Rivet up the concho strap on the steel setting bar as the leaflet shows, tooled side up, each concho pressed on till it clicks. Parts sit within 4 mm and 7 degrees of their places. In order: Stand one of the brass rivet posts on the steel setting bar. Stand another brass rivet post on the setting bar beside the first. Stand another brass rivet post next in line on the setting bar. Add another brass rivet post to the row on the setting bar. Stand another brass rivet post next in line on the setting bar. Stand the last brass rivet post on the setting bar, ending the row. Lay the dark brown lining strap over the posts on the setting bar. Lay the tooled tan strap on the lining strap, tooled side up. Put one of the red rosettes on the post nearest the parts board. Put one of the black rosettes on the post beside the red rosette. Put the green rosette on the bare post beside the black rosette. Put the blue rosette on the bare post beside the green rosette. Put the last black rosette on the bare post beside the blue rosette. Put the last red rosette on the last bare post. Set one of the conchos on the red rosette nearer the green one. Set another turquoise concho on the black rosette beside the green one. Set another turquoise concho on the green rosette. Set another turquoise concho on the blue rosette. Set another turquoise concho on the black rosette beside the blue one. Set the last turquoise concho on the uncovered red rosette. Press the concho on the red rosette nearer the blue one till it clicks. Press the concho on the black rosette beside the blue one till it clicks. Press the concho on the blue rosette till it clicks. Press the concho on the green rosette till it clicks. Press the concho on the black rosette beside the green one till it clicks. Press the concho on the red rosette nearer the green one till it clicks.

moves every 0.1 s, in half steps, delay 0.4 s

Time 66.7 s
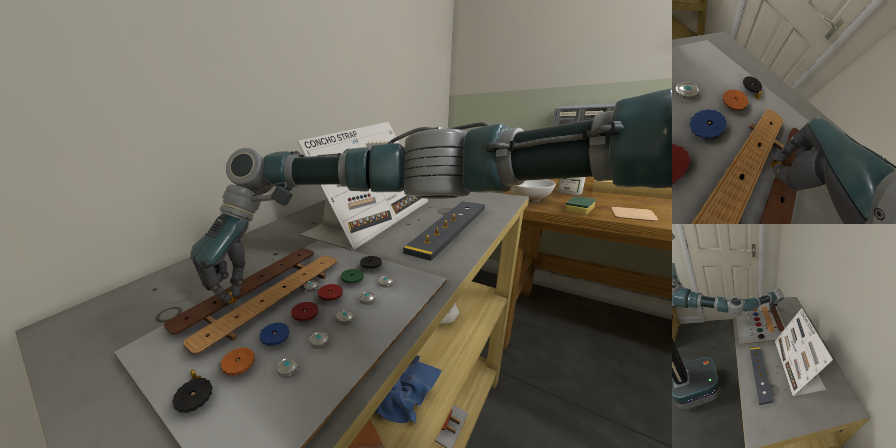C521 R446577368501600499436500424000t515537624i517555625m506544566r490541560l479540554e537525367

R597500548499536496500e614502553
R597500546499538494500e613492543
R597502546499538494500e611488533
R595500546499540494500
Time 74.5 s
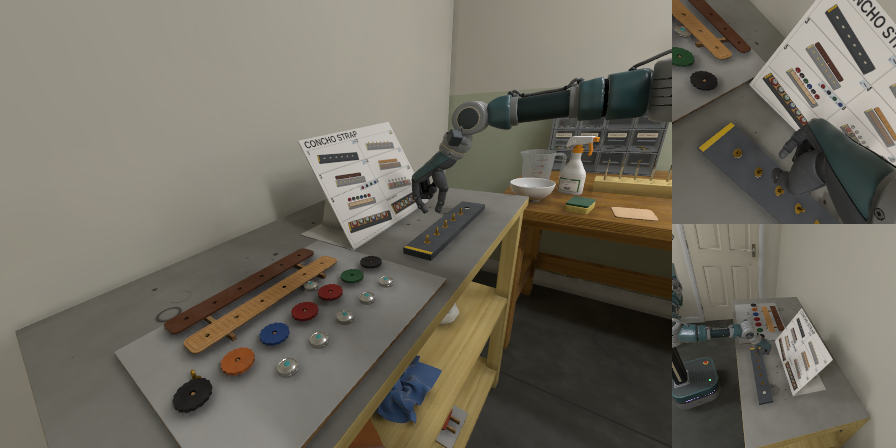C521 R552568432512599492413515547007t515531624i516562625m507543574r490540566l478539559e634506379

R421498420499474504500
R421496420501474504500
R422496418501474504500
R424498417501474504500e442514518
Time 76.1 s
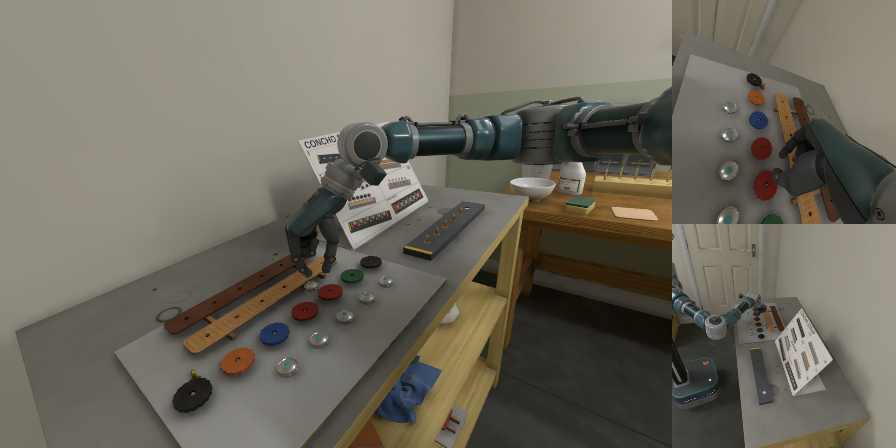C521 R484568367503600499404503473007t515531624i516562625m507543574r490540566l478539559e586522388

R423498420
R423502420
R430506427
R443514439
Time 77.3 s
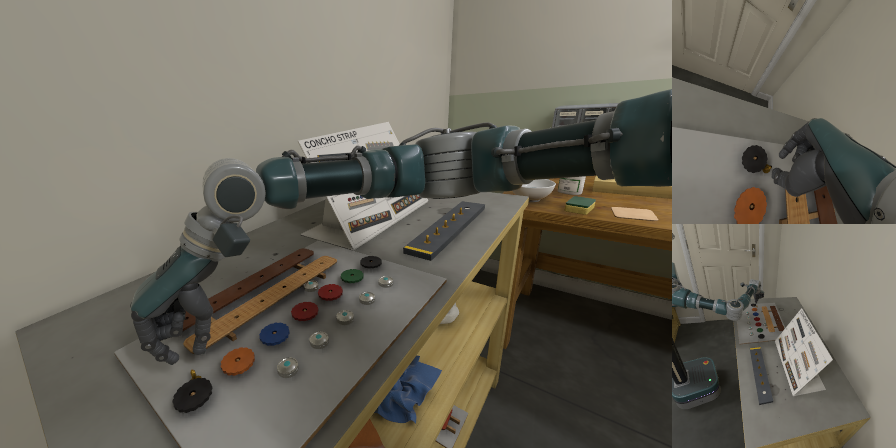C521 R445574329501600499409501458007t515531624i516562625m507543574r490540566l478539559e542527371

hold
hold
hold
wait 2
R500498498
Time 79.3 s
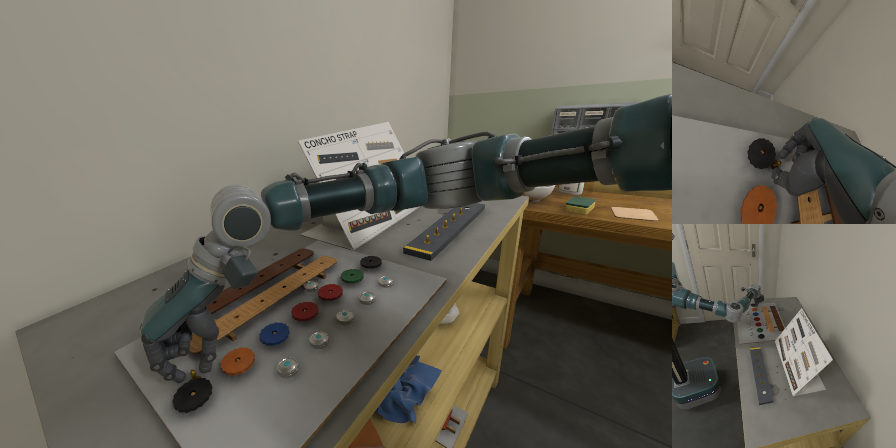C521 R445582330500600500409500458007t515531624i516562625m507543574r490540566l478539559e542531370

hold
hold
Rt500504500i500497500
hold
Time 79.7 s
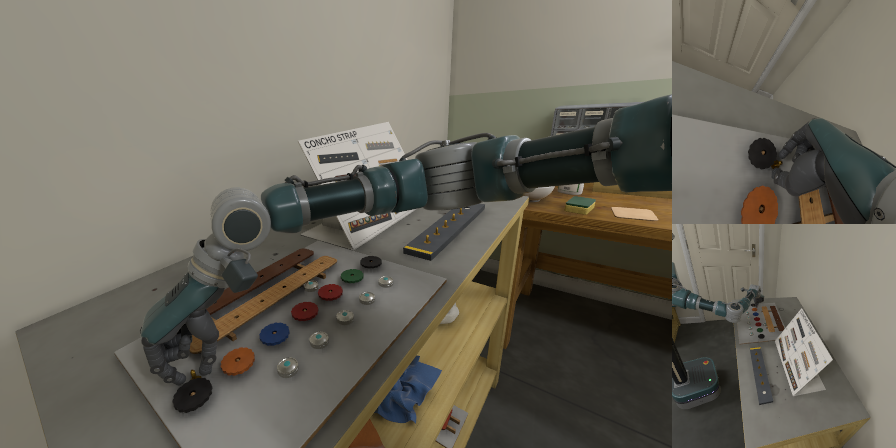C521 R444583330500600500409500458007t515531624i516562625m507543574r490540566l478539559e542531370

Rt500504500i500497500
Rt500504500i500497500
Ri500497500
Rt500501500i500499500
Rt500505499i501495499m500500498r500500499l501500499
Rt499500500i500501500m500500501r500500501l501500500
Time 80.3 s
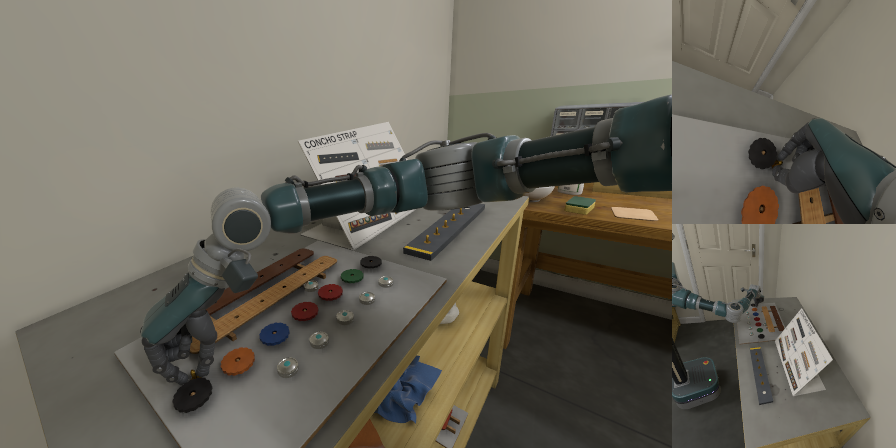C521 R445583330500600500409500458001t515535624i516559625m507543574r490540566l478539559e542531370

Rt500504499i500497499m500500499r500500499l500500499
Ri500496499m500500497r500500497l500500498
Rt501504499i501495499
Rt501504499m500500497r500500497l501500497
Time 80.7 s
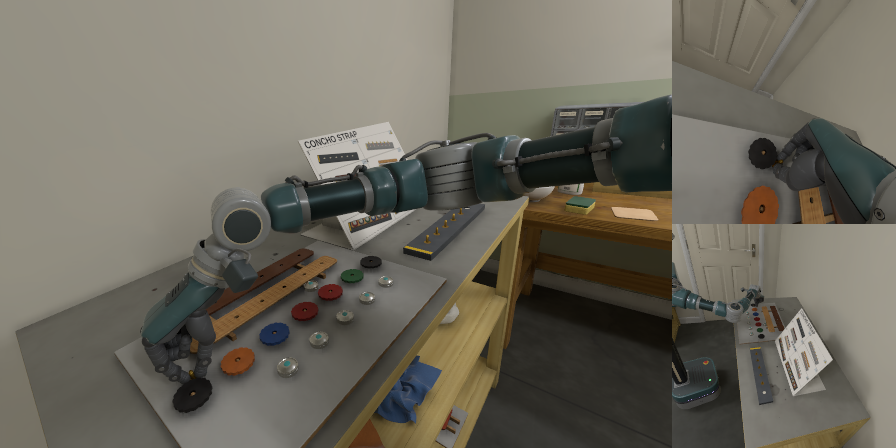C521 R445583330500600500409500458000t515538624i516556625m507543573r490540565l479539559e542531370

Rt501505499m500500497r500500497
Rm500500497l500501498
Ri500496499r499501498
R502498500t500505498i500495498m500501498l500501499
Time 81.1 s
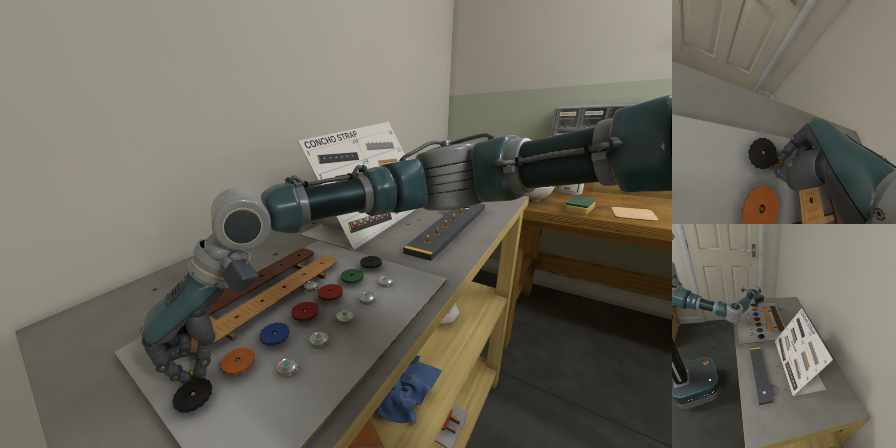C521 R445583330500600500409500458000t515538624i516556625m507543570r491540563l479539557e542531370

R500494502
R500490502
R500484500
R502478498
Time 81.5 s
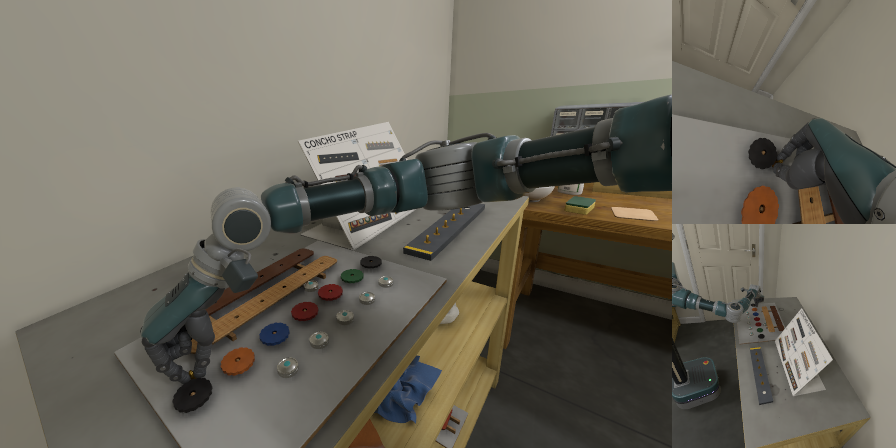C521 R445583330500600500409500458000t516539624i516556625m507543567r490541560l479540555e542531370

R502470498
R506458501
R513448510
R532450528e530474528
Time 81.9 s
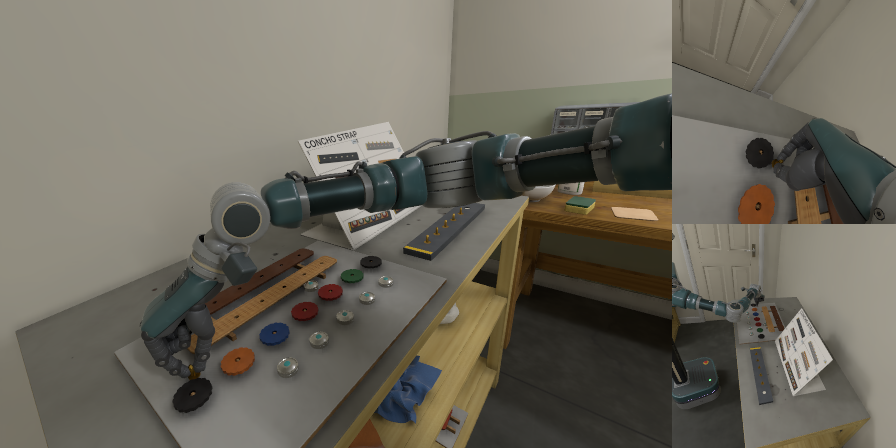C521 R444580331500600500409500458000t515539624i516556625m507544566r490541560l479540554e542530370

R555466551e554480541
R574482569500504498500e573490547
R579492574499512496500e585494545
R579498574499520496500
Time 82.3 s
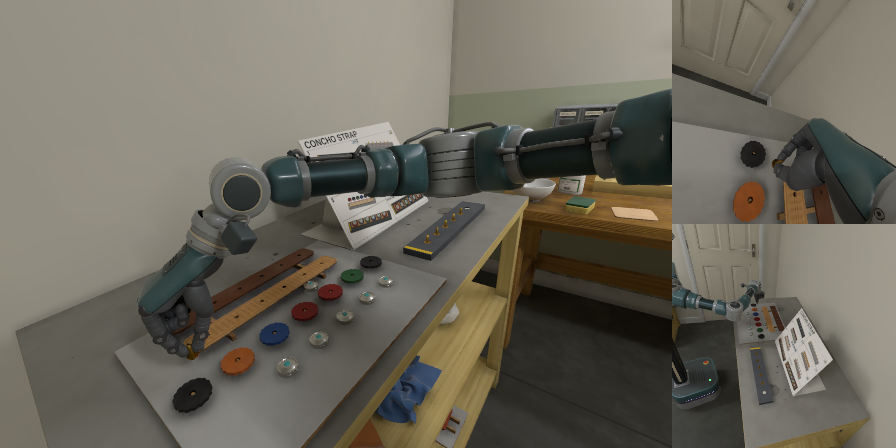C521 R446571332500600500409500458000t515539624i516556625m507544566r490541560l479540554e543527372

R578500572499522496500
R578500572499524496500
R578500572499524494500
R579502574499524494500
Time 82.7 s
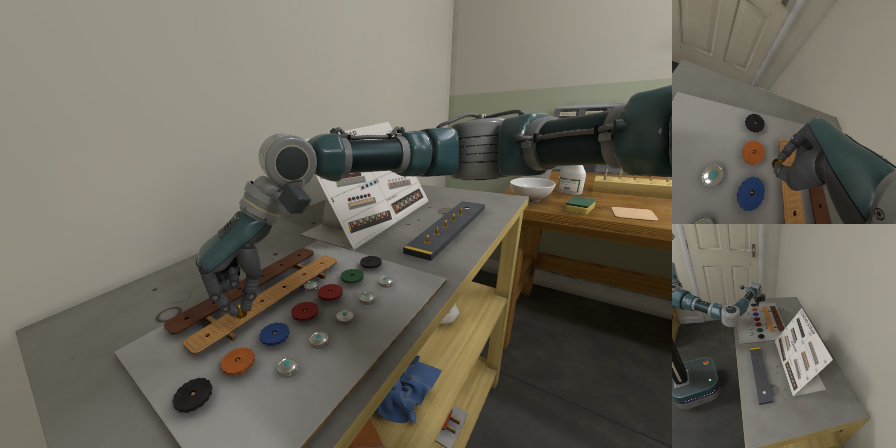C521 R461568347501600500407501464000t515539624i516556625m507544566r490541560l479540554e558524381

R579500574499522496500
R577498574499522496500
R579500574499524496500e585478505
R577500574499524496500e583474501
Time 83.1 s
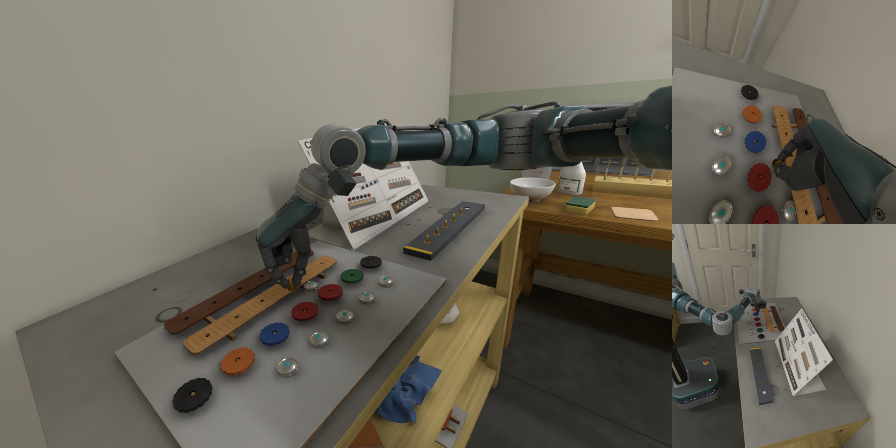C521 R478568363504600499402504480000t515539624i516556625m507544566r490541560l479540554e577522387

R579498574499524496500
R576500573499524494500
R579500574499524494500
R579500574499524496500t502506499i501496499r500501499l500500499
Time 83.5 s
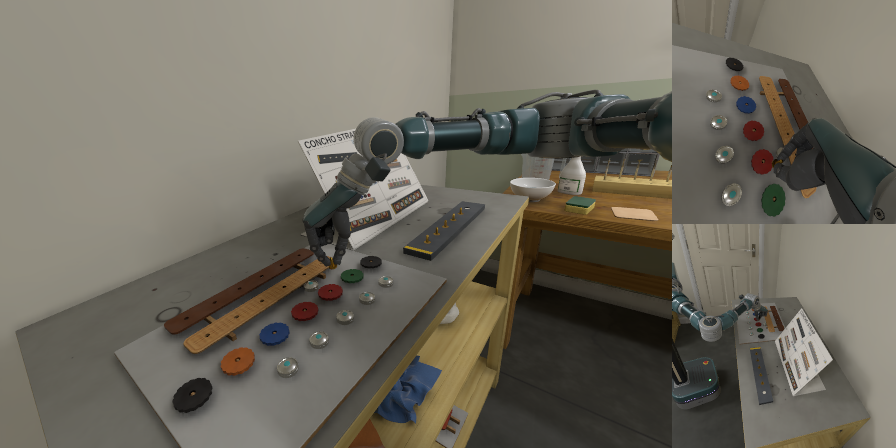C521 R495568379506600498400506497000t515539624i516556625m507544566r490541560l479540554e595519389

R579500574499524496500
R577498574499522496500
R577500574499522496500
R577500576501524496500
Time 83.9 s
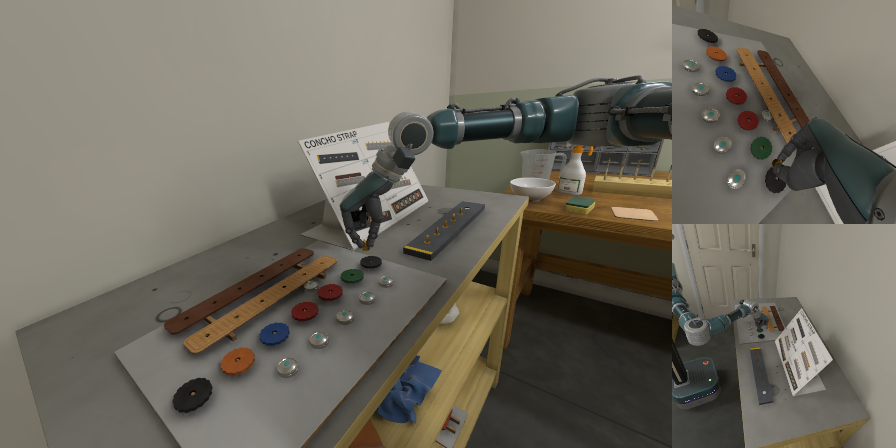C521 R511568395509600496402509515000t515539624i516556625m507544566r490541560l479541554e611515387

R579500574501524496500t500504498i501494498
R579498574499524496500
R579498574499524496500
R579498574501524496500
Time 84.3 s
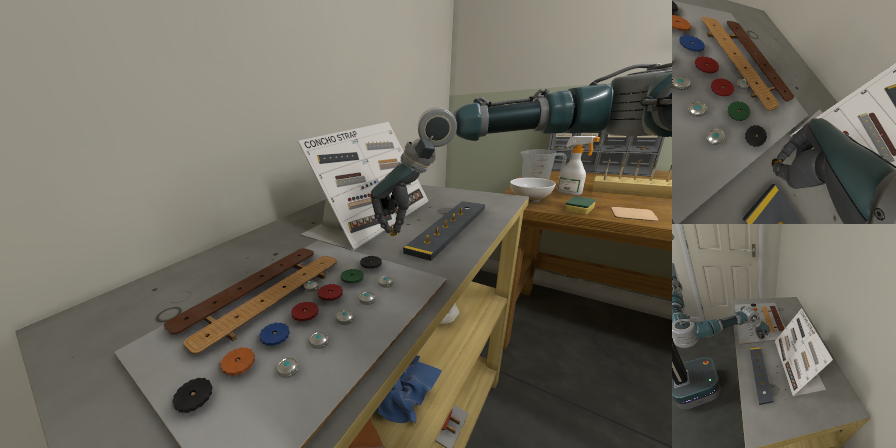C521 R528568411510599494406512531000t516539624i516556625m507544566r490542559l478540553e623511384

R579500574501524496500
R577500574499524496500
R577498574499524496500
R579498574501518496500
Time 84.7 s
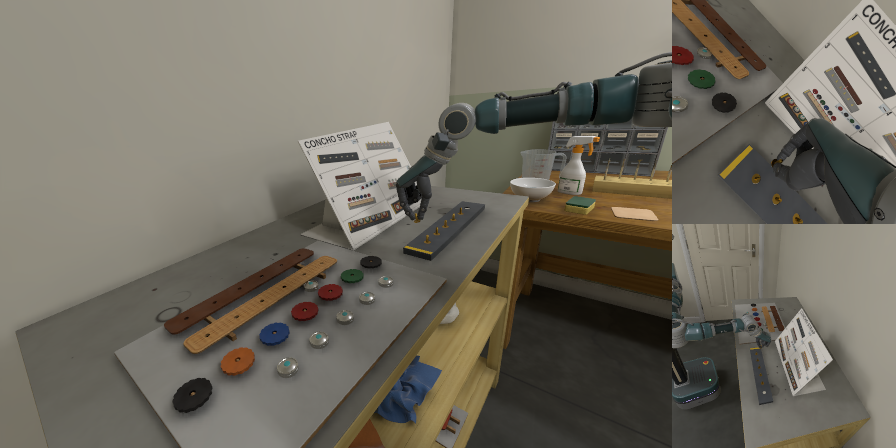C521 R545568427512599492413514547000t516539624i517556625m507544566r490542559l478540553e631508380

R579498574502512498500
R579498574
R579498574
R577500574
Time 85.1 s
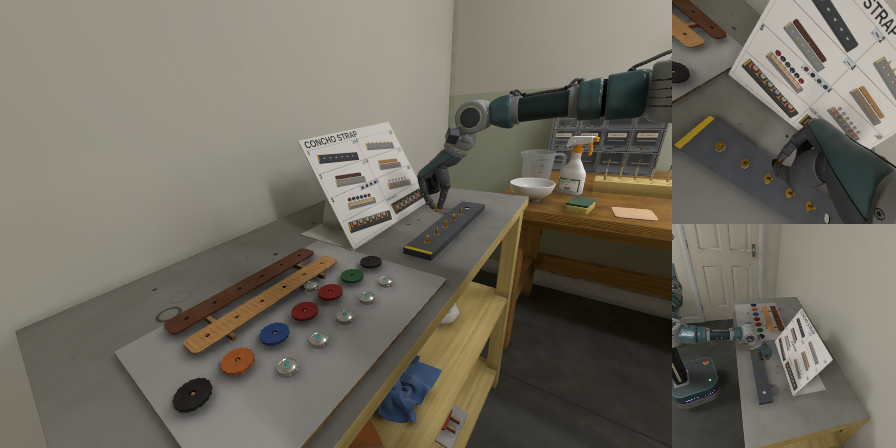C521 R561568443513599489423517561000t516539624i517556625m507544566r490542559l478540553e634506378

R577504574
R567516564
R549530546
R528536525
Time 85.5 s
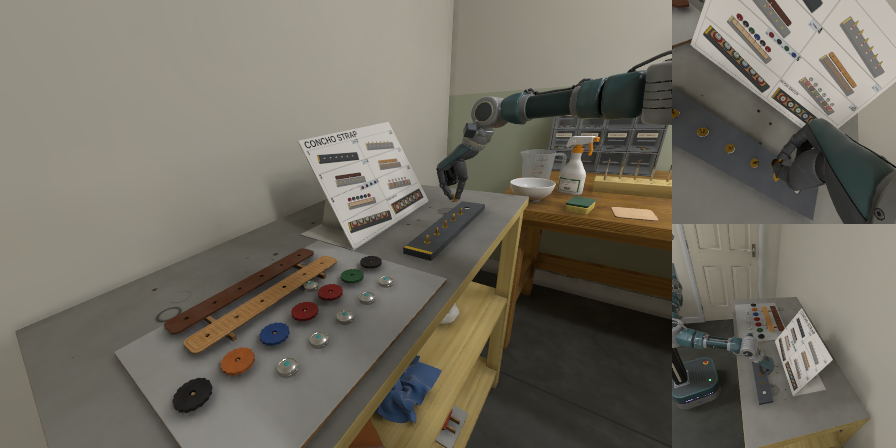C521 R578568459513598489425517564000t516539624i517556625m507544566r490542559l478540553e633507379

R511534509
R504526497
R501516496
R501508494
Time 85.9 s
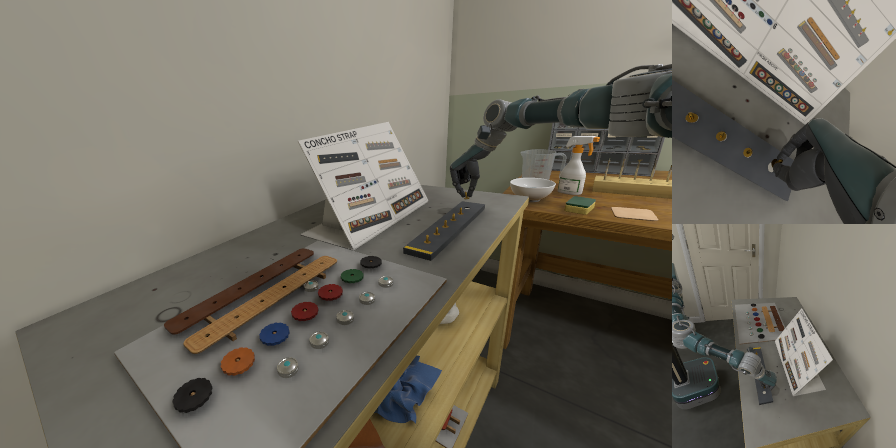C521 R591573471513599489425517564000t516539624i517556625m507544566r490542559l478540553e624511383

hold
R499500496
hold
hold
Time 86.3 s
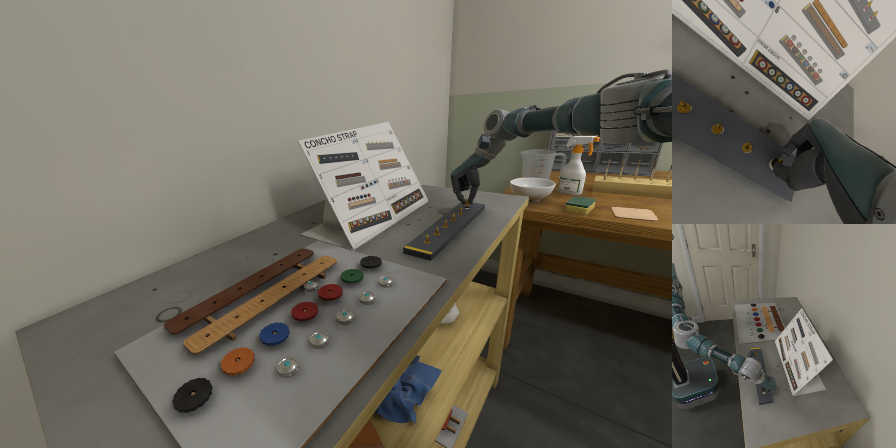C521 R592578472513599489425517564000t516539624i517556625m507544566r490542559l478540553e622514384

hold
hold
hold
R501498494
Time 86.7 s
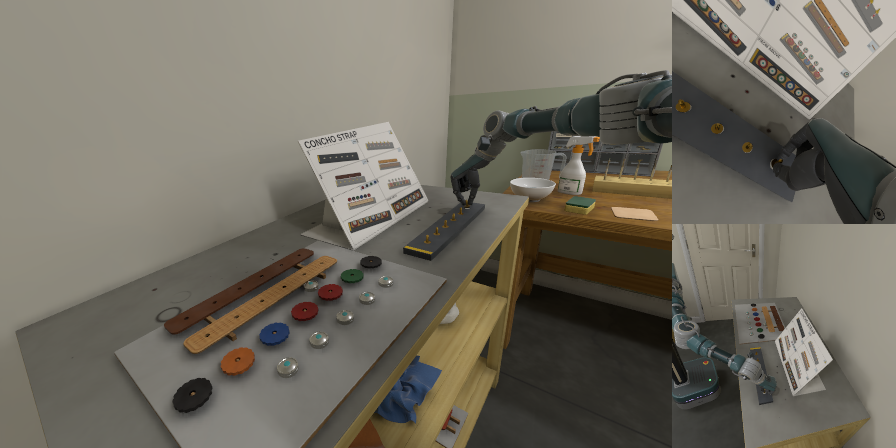C521 R592579472513598489425517564000t516539624i517556625m507544566r490542559l478540553e621514384

R501496492
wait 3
R501500496
R501502496
R503502496
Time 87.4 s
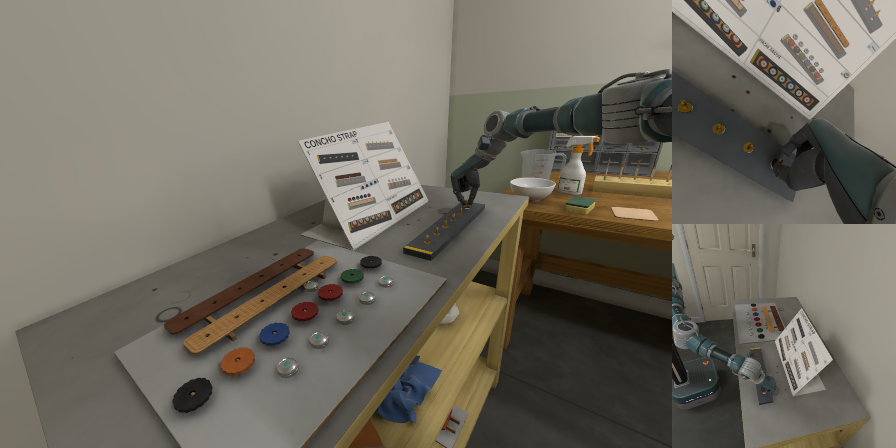C521 R592578472513598489425517564000t516539624i517556625m507544566r490542559l478540553e622513384

R501502496
hold
R497500496
R496500497
hold
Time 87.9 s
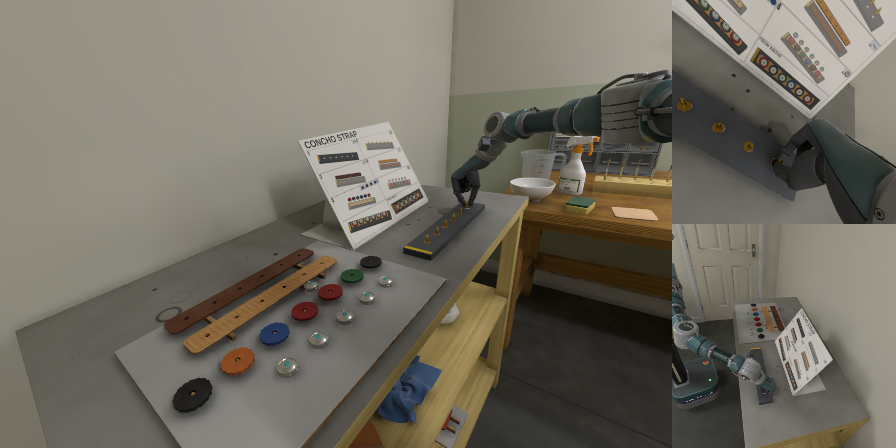C521 R592579472513598489425517564000t516539624i517556625m507544566r490542559l478540553e622514384

R497498496
R499498496
hold
hold
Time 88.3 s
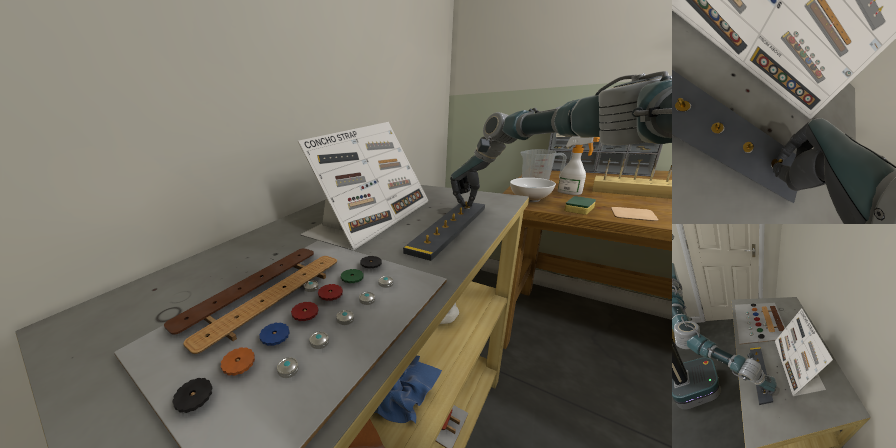C521 R591580472513598489425517564000t516539624i517556625m507544566r490542559l478540553e621514384

Rt500503499i500498499
Rt500501500i500500501
Rt500499500i500501500
Rt500498500i500501500
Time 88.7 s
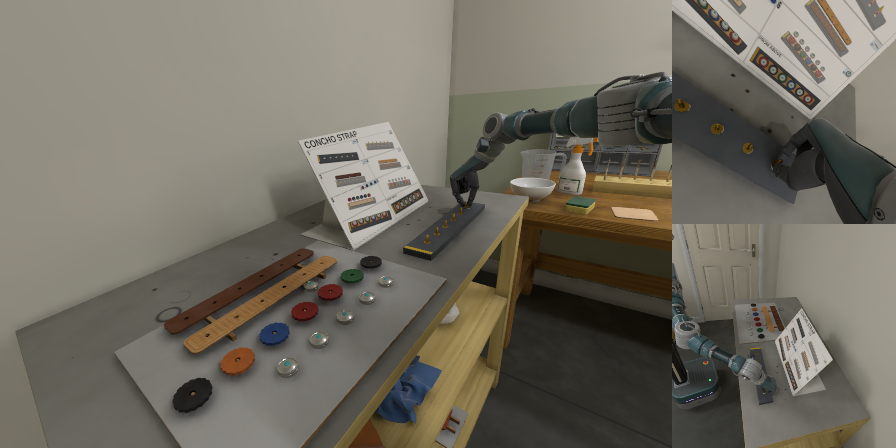C521 R591580472513598489425517564000t516539624i517555625m507544566r490542559l478540553e621514385

Rt500497500i500502499
Rt501497500i500503500
Rt500496500i499504500m500500502r500499501l500500501
Rt500496500r500500502l500499503
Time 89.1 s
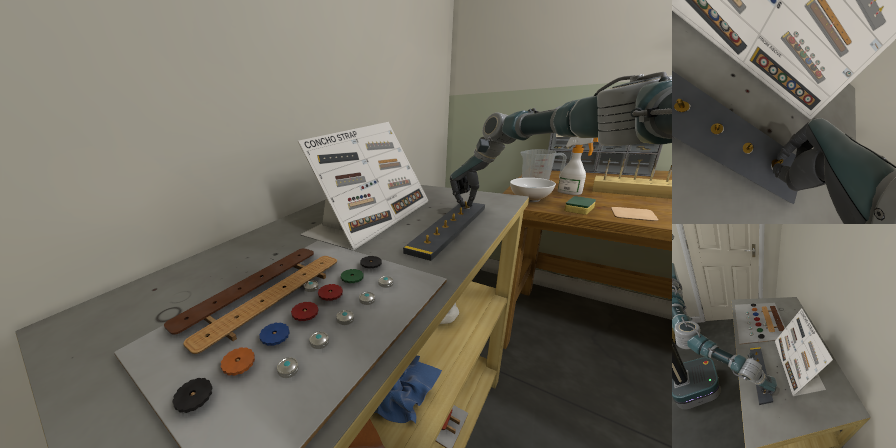C521 R591580472513598489425517564000t516537624i517557625m507544566r490542559l478540553e621514385

Rt499497500i499503500m500501504r500500502l501499504
Rr500500502l501499504
R503494494m499500502r500500502
R505488491m499500502r500500502l500500502
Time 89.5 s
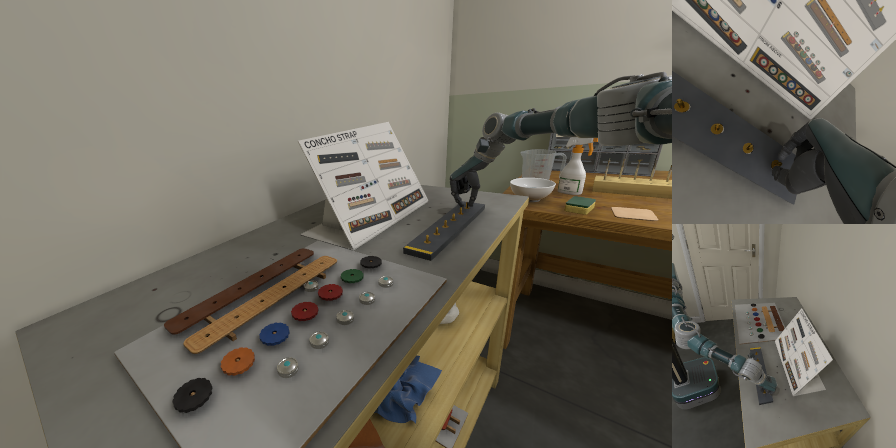C521 R591580472513598489425517564004t516533624i516560625m507544567r490541559l478540554e621514385

R505480491r500500502
R505474491m500500502r500500502
R507468491504500503500
R509462489510500511500r500499501
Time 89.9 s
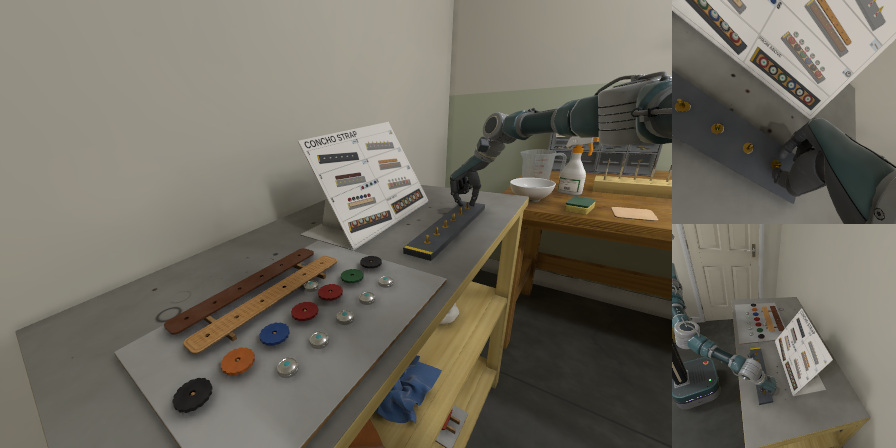C521 R592579472513598489425517564007t515531624i516563625m506545571r490542562l479539558e621514384

R511462488512500515500m500499501r500499501
R509468489512500515500
R505478491510500513500m500499501r500499501
R503488494505500509500
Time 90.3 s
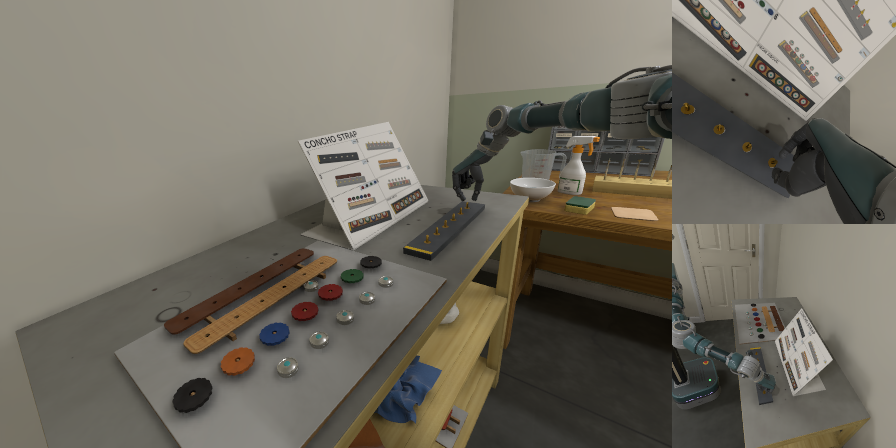C521 R592574471512599491424515564007t515531624i516563625m506545573r490542564l478539559e625512383

R501492496
hold
R499496496502500502500
hold
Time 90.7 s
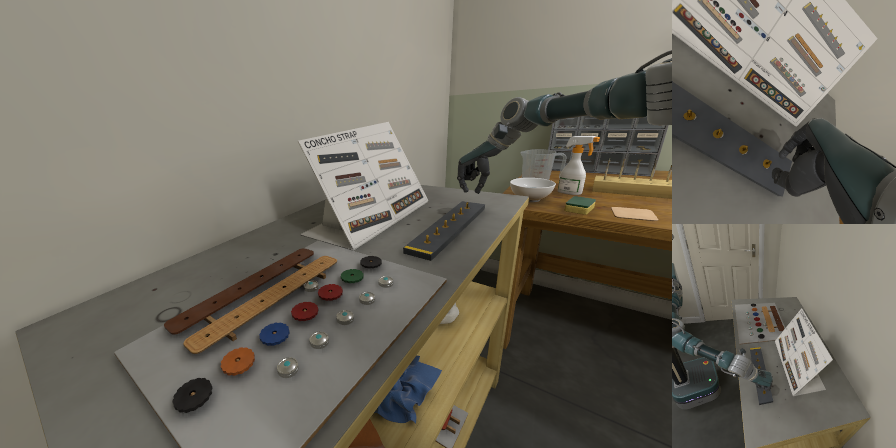C521 R594568470502600499424502564007t515531624i516563625m506544574r490540566l478539559e634506379

hold
hold
hold
hold
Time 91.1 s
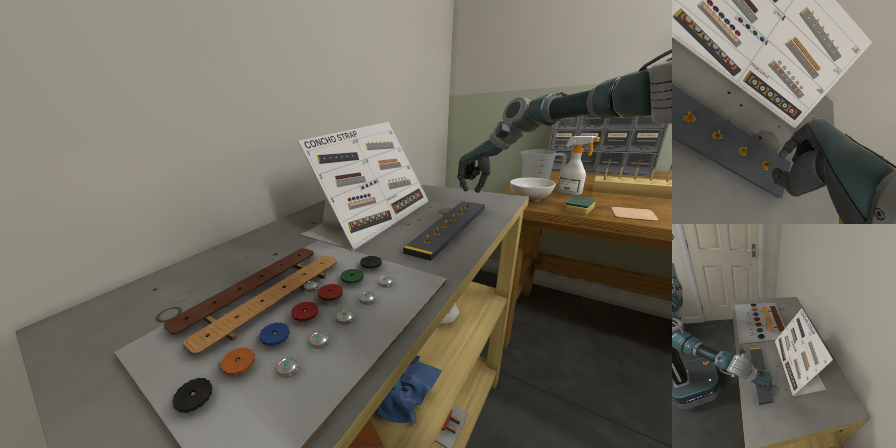C521 R593568470501600500423500564007t515531624i516563625m506544574r490540566l478539559e635506378

Rt500498501i500502501m500500501
Rt499490502i500513503m499501512
Rt500475502i500526502m498513534
Rt500465499i504532499m498544546
Rt501468497i507527497m499557536
Ri506517497m502542515
Ri504508498m502524501
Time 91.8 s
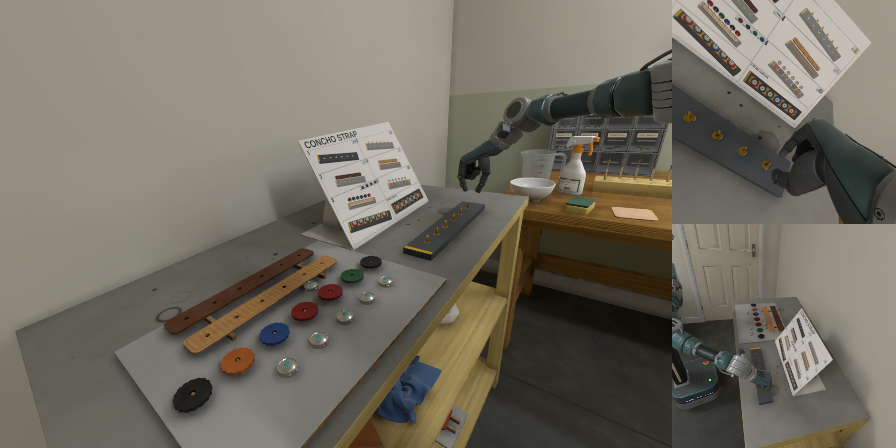C521 R593568470501600500423500564012t515528625i516567627m506543578r490540566l478539559e635505378

hold
hold
R499498494t500503501i501499500m501499500
R492498489t500510501i501493501m501493500
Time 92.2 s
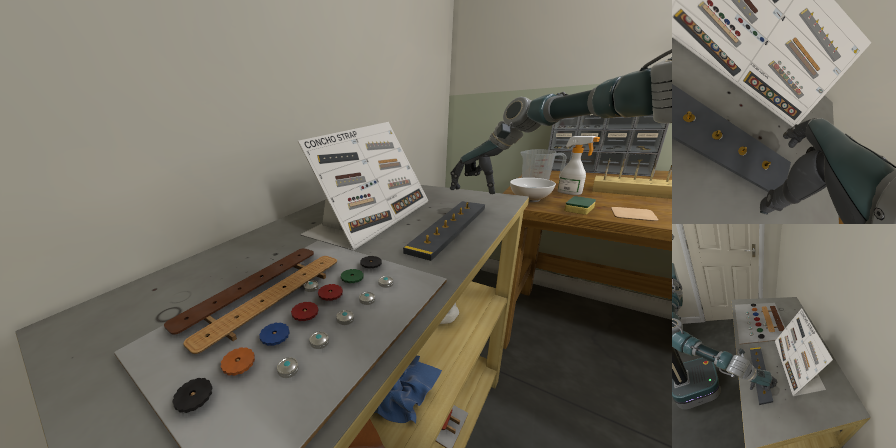C521 R593568470501600500423500564095t515490624i522603625m505597626r490540566l478539559e635505378

R483498482t500515501i500489501m500487500
R470498472i500487500m500487500
R458498461t499510500i500488500m500488500
R440498445t499505500i500489500m500489500
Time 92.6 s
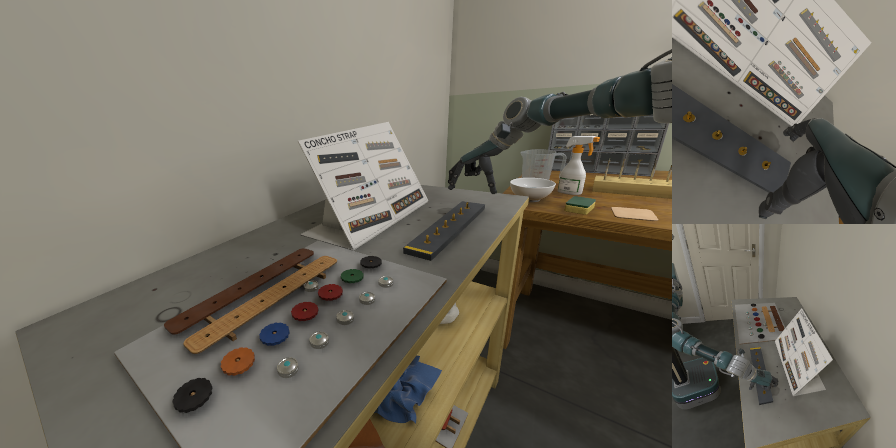C521 R593568470501600500423500564096t515489623i523605625m506606625r490540566l478539559e635505378

R424498431t500507500i500495500m500495500
R415496425t500501500i500501500m500499500
R413496423498500500500t500505500i500499500m500499500r500500499
R413498423t500501500i500498500m500498500r500501500
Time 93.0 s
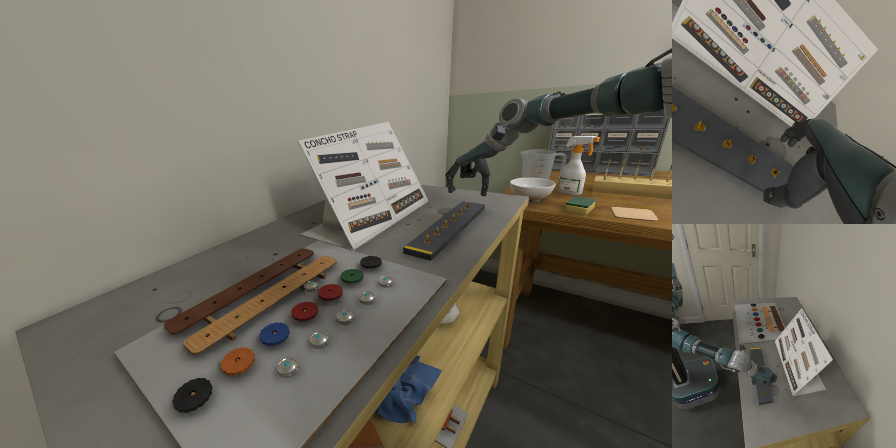C521 R588568465501600500423500564070t515505625i524589625m506590625r490540566l478539559e638503376

R411498423t500502500i500498500
R413498425t500505500i500497500m500497500r500501498l501500498
R413498425t500501500i500499500m500499500r500499500l501500500
R413498423t500499500r500499501l500500501
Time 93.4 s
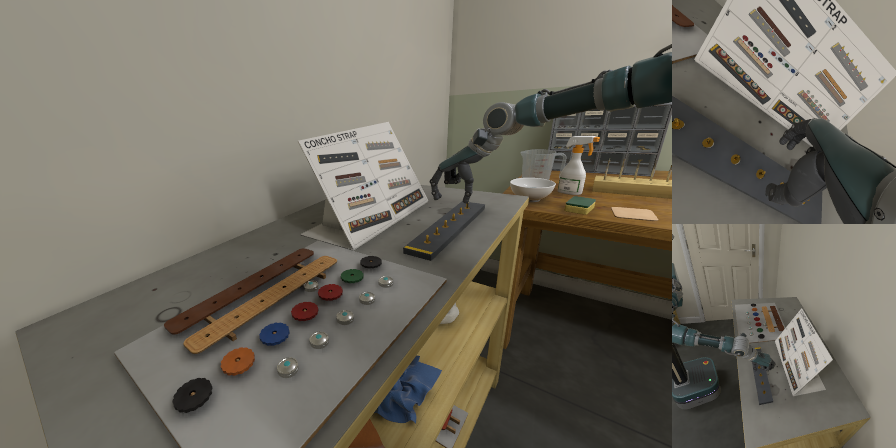C521 R571568451501600500423500564060t515510625i524585625m506585625r490540566l478539559e640499374

R413498423
R413498425
R413498425
R413498425
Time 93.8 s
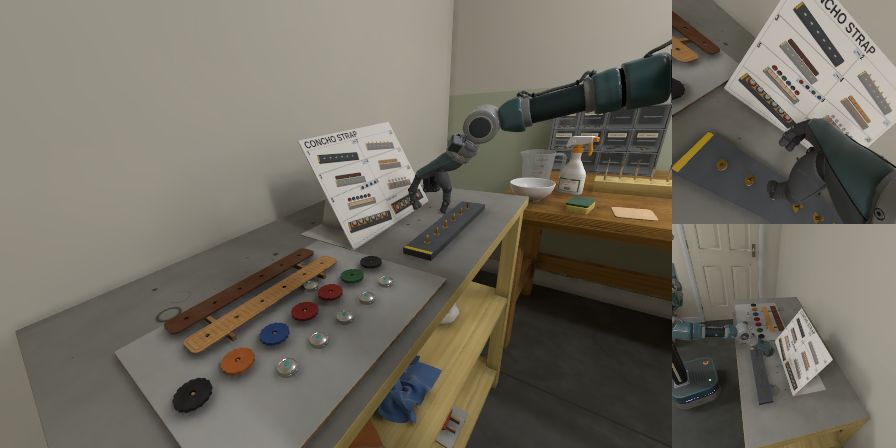C521 R552568436501600500423501564053t515514625i524582625m506582625r490541565l479539558e638500376

R413496425
R413496425
R412496427e422550521
R406498434e412548518
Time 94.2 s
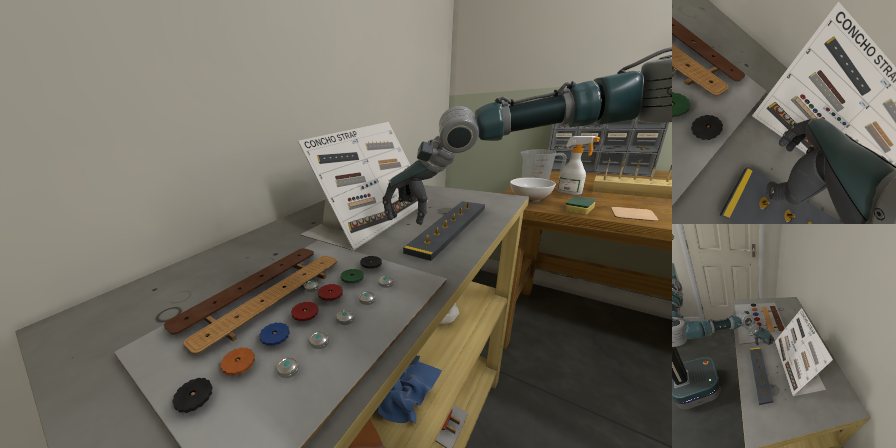C521 R533568421501600500424501565055t515512625i524582625m506582625r490540566l478539560e630507381

R401498443502500502500e401548513
R399498451e398546508
R395496458e391538500
R394496464
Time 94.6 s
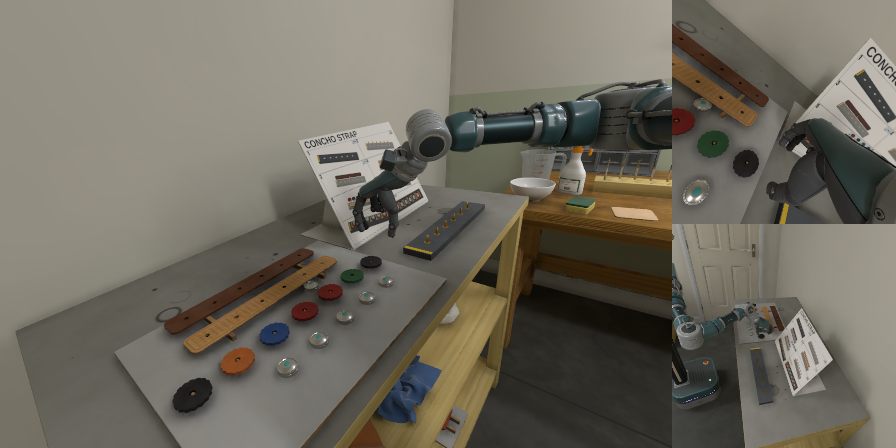C521 R515568406501600499424501565055t515512625i524582625m506582625r490540566l478539560e616518386

R393496468
R391496470
R391496470
R391500470
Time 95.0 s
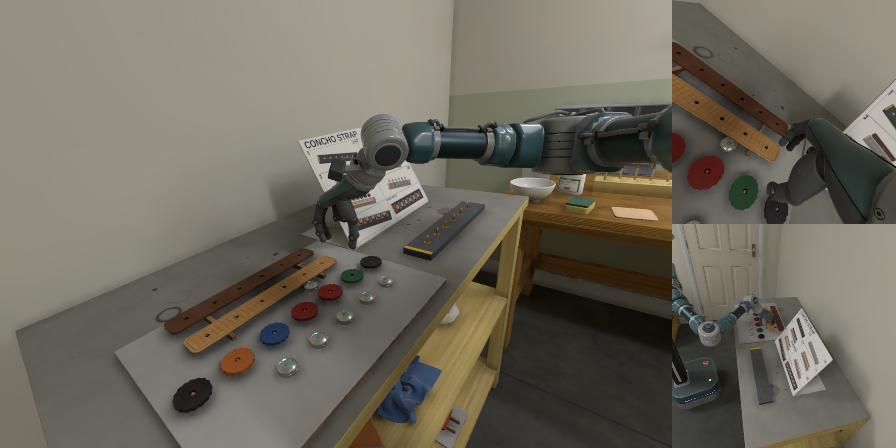C521 R493568396500600500424500565055t515512625i524582625m506582625r490540566l478539560e594528388

R395504472502500502500
R412514477
R437524482
R466530490
